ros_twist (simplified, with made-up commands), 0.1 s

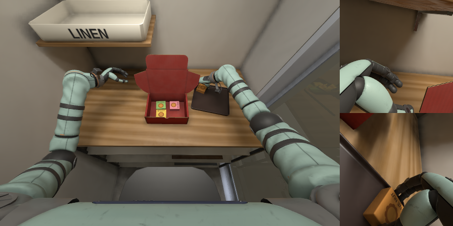R 654 -203 850, 24 -13 -96, 48 88 0, 51, tips 13 8 105, 18 71 105, 3 72 105. L 570 218 1000, 21 -79 -57, -97 -25 0, 32, tips 13 -17 104, 18 -61 105, 3 -61 105. Base. Head 0 52. Camera 115 1 1389, 54 0 -84, 0 -100 0

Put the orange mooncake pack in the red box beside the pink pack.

right_twist: {linear: {x: 0.001, y: -0.004, z: 0.070}, angular: {x: 0.00, y: 0.00, z: 0.00}}
right_gripper: {position: 0.036}
right_thumb: {thumb_x: 0.000, thumb_y: 0.000, thumb_z: 0.000}
right_index: {index_x: 0.000, index_y: 0.000, index_z: 0.000}
right_middle: {middle_x: 0.000, middle_y: 0.000, middle_z: 0.000}
left_twist: {linear: {x: 0.000, y: 0.000, z: 0.000}, angular: {x: 0.00, y: 0.00, z: 0.00}}
left_gripper: {position: 0.032}
left_thumb: {thumb_x: 0.000, thumb_y: 0.000, thumb_z: 0.000}
left_index: {index_x: 0.000, index_y: 0.000, index_z: 0.000}
left_middle: {middle_x: 0.000, middle_y: 0.000, middle_z: 0.000}
cmd_vel: {linear: {x: 0.000, y: 0.000}, angular: {z: 0.00}}
head: {pan: 0.00, tilt: 0.00}
